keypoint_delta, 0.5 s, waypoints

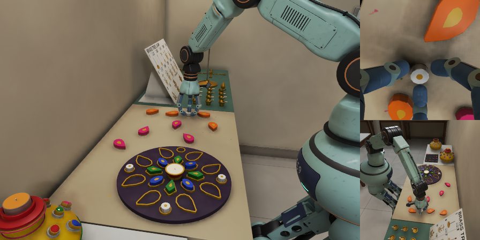R 52 428 1002, 0 100 -1, -13 -1 -99, 29, tips 0 -22 146, 20 11 146, -19 11 147. Base. Camera 1209, 1 43 91, 100 -3 0

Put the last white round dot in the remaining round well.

R500501500499500490502501511t500506500i495497500m506496500 B500500500
